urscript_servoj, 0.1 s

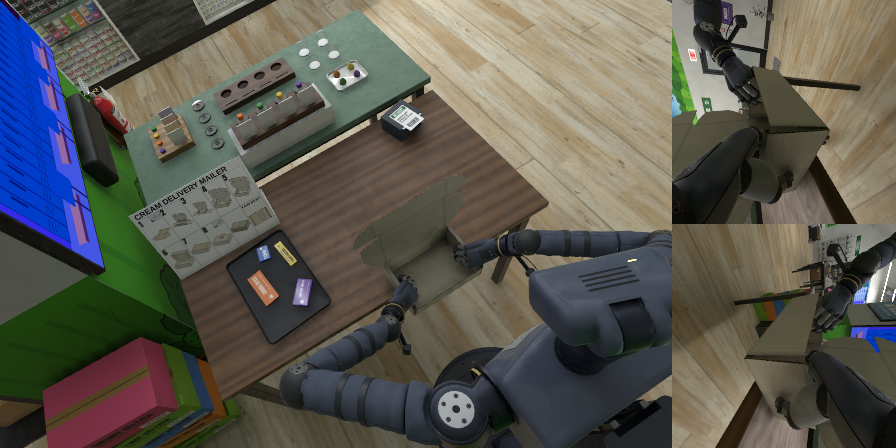R joints 10 49 -47 117 36 -33 -52, 445 -129 837, 67 0 -74, 0 100 -1, 7, tips 13 40 122, 22 61 124, 4 62 124, -13 62 121, -27 63 110. L joints 77 50 -128 117 -24 -27 43, 453 123 844, 67 0 -74, 1 100 0, 7, tips 16 -41 122, 21 -64 124, 4 -64 124, -12 -64 121, -28 -66 109. Torso joints 750. Base. Camera 52 301 2111, 50 -9 -86, -49 -85 -19
servoj([0.1824, 0.8493, -0.8177, 2.0453, 0.6309, -0.5677, -0.9101]) # right
rq_move(236) # right
set_thumb([0.013, 0.040, 0.122]) # right
set_index([0.022, 0.061, 0.124]) # right
set_middle([0.004, 0.062, 0.124]) # right
set_ring([-0.013, 0.062, 0.121]) # right
set_little([-0.027, 0.063, 0.110]) # right
servoj([1.3498, 0.8688, -2.2375, 2.0417, -0.4258, -0.4639, 0.7560]) # left
rq_move(235) # left
set_thumb([0.016, -0.041, 0.122]) # left
set_index([0.021, -0.064, 0.124]) # left
set_middle([0.004, -0.064, 0.124]) # left
set_ring([-0.012, -0.064, 0.121]) # left
set_little([-0.028, -0.066, 0.109]) # left
set_torso([0.750])
set_base([0.000, 0.000, 0.0000])

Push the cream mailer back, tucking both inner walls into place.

servoj([0.1887, 0.8430, -0.8208, 2.0387, 0.6352, -0.5686, -0.9119]) # right
rq_move(255) # right
set_thumb([0.018, 0.064, 0.110]) # right
set_index([0.021, 0.049, 0.119]) # right
set_middle([0.005, 0.058, 0.123]) # right
set_ring([-0.012, 0.059, 0.120]) # right
servoj([1.3478, 0.8627, -2.2338, 2.0342, -0.4221, -0.4623, 0.7609]) # left
rq_move(255) # left
set_thumb([0.019, -0.066, 0.110]) # left
set_index([0.021, -0.055, 0.122]) # left
set_middle([0.004, -0.060, 0.122]) # left
set_ring([-0.012, -0.060, 0.120]) # left
set_little([-0.028, -0.065, 0.109]) # left
set_base([0.038, 0.000, 0.0000])
